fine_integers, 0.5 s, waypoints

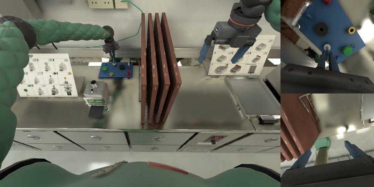R 508 -271 1345, 0 0 -100, 0 -100 0, 110. L 969 244 973, 0 0 -100, -60 80 0, 11. Base. Camera 140 -1 1645, 58 2 -82, 2 -100 0
50807,-27059,134537,-31401,-17,46,11000,96900,24377,97281,9914,-29770,-14,1118,0,0,0

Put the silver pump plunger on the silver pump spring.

50824,-27052,134527,-31397,-19,45,11000,95598,24659,101984,9917,-29790,3,33,-1,-21,-2
